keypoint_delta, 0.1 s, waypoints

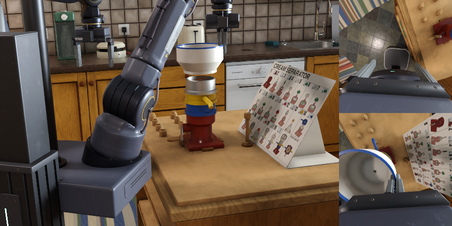R 174 192 1535, 0 100 -1, 100 0 -6, 2. L -263 221 1524, 0 100 0, 95 0 -30, 110. Base. Camera 1328, -1 26 97, 100 4 0

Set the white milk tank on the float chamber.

R503510507503501503494501504 L500500499500499500500499500 B500500500
